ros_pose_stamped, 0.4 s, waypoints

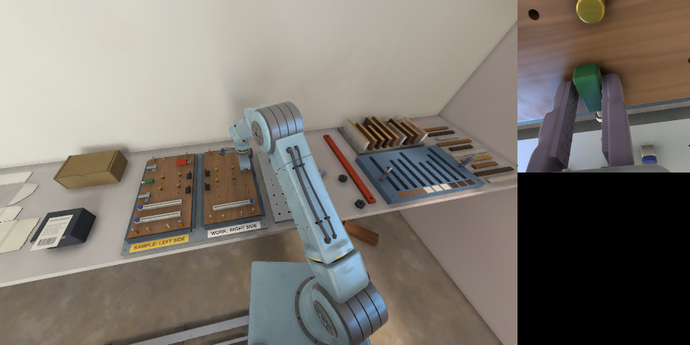R 595 272 27, 0 0 -100, 98 21 0, 21. Base. Head 2 49. Camera 18 187 655, 65 2 -76, 3 -100 0
pose: {position: {x: 0.5952, y: 0.2723, z: 0.0268}, orientation: {x: -0.627, y: -0.779, z: -0.003, w: 0.001}}
gripper: {position: 0.0207}
base: {forward: 0.0000, left: 0.0000, turn_left: 0.000}
head: {pan: 0.026, tilt: 0.863}

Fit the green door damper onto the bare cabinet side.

pose: {position: {x: 0.5944, y: 0.2651, z: 0.0500}, orientation: {x: -0.627, y: -0.779, z: -0.003, w: 0.001}}
gripper: {position: 0.0277}
head: {pan: 0.025, tilt: 0.862}
